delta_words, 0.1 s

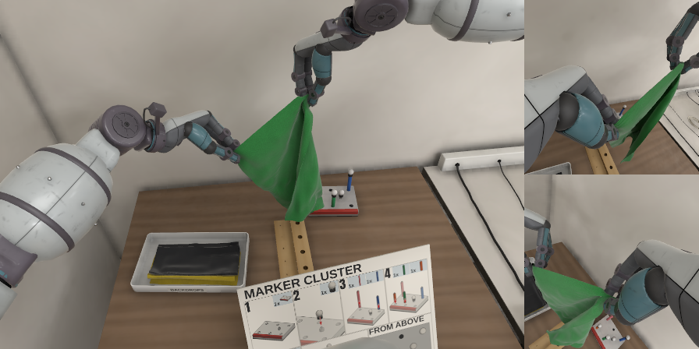R 77 413 705, -9 99 -6, -52 0 85, 0, tips 22 51 151, 31 69 154, 6 67 153. L -95 511 650, 75 65 -13, -16 -1 -99, 0, tips 19 -49 153, 29 -63 155, 6 -60 154. Base. Camera 931, -4 66 75, 100 6 0

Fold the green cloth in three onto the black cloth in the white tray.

R left 32 down 14 away 5 cw 4 tipleft 1t502518493i499488495m500496498 L left 46 up 7 away 11 tipaway 1 ccw 2 tipleft 6t505475490i500519492m501507496 B500500500
